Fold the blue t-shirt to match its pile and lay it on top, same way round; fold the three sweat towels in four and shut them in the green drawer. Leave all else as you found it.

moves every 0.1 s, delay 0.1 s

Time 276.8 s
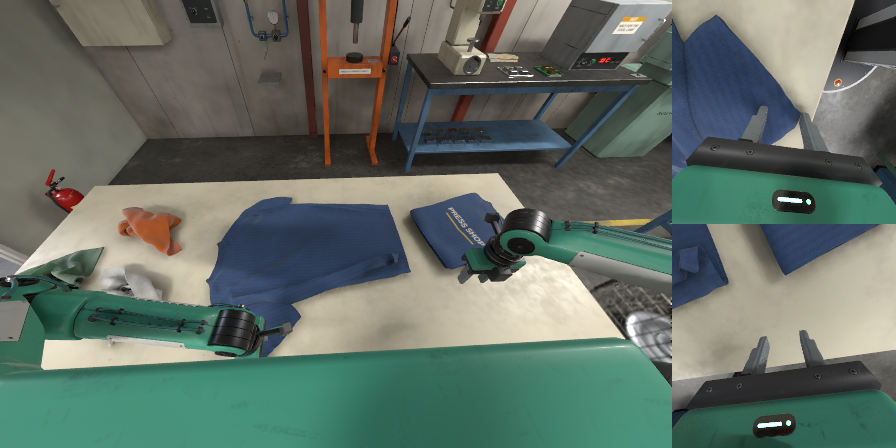C552 R588642316500600500600500505045e658563259 L447673279500600500505500400048e357597280 E497552

hold
hold
L499502499499500499497
hold
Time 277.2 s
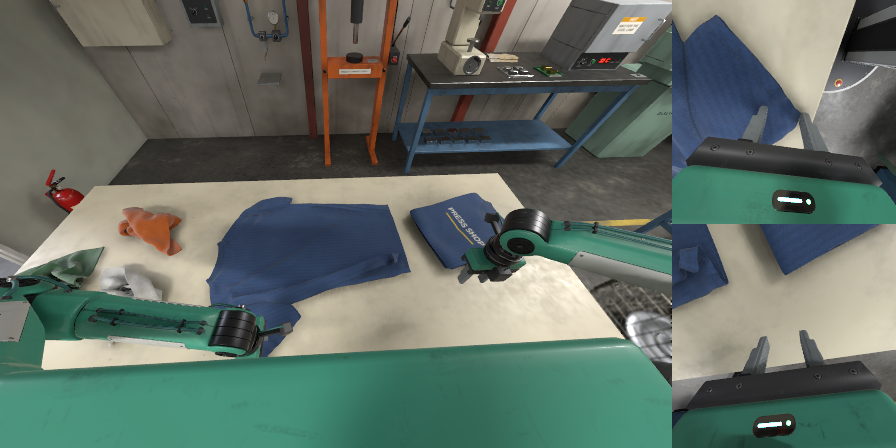C552 R588642316500600500600500505045e658563259 L447673279500600501505501400048e357597280 E497552

L499502500500500500497
hold
L500502499499500500497
hold
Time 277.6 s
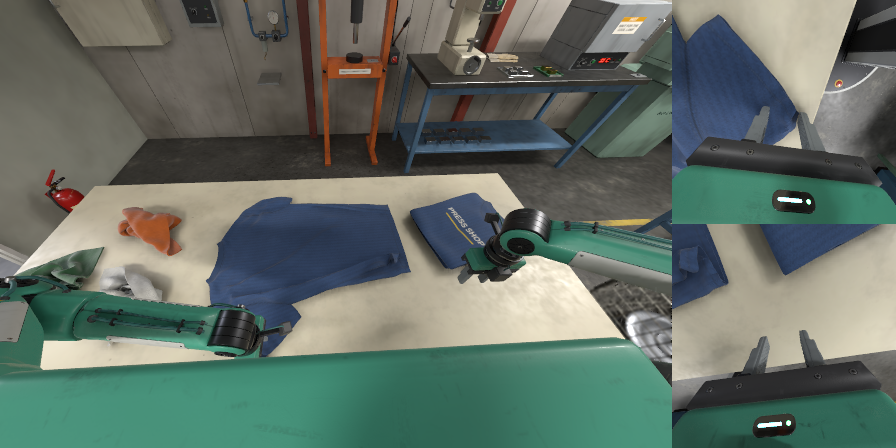C552 R588642316500600500600500505045e658563259 L447673279500600501505501400040e357597280 E497552

L499502498499500500497
hold
L499502498500500500497
hold
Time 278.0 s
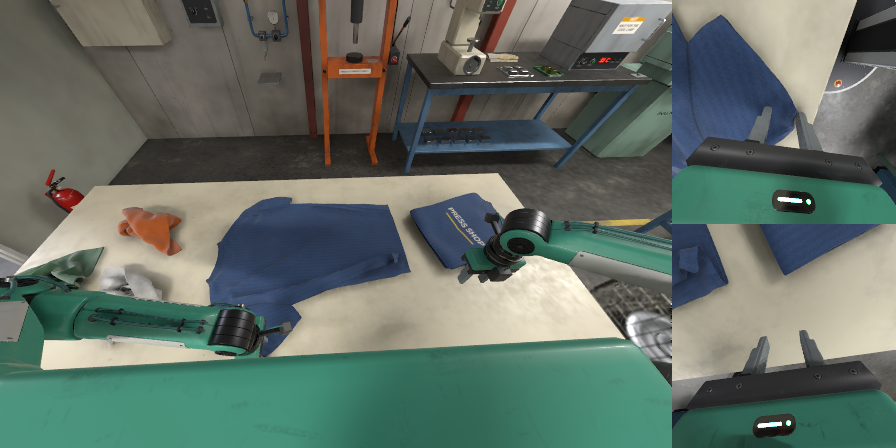C552 R588642316500600500600500505045e658563259 L447673279500600501505501400034e357597280 E497552

L499502498499500500497
hold
L499502499499500500497
hold
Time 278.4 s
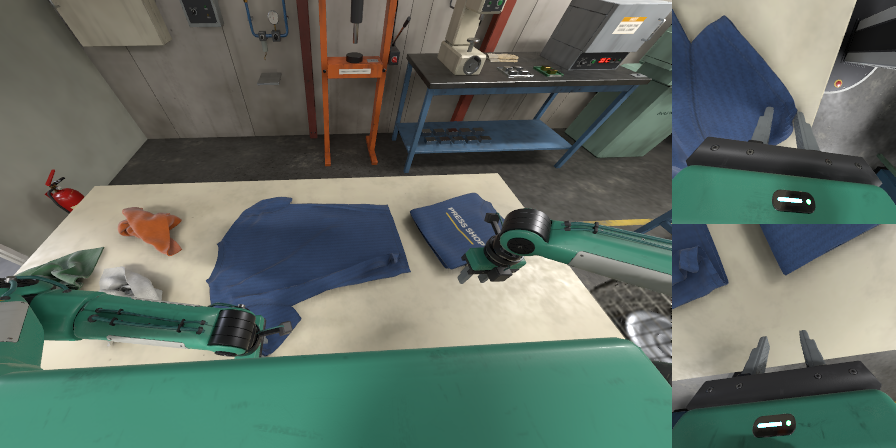C552 R588642316500600500600500505045e658563259 L447673279500600501505501400029e357597280 E497552

L499502498500500500497
hold
L499502498499500500497
hold
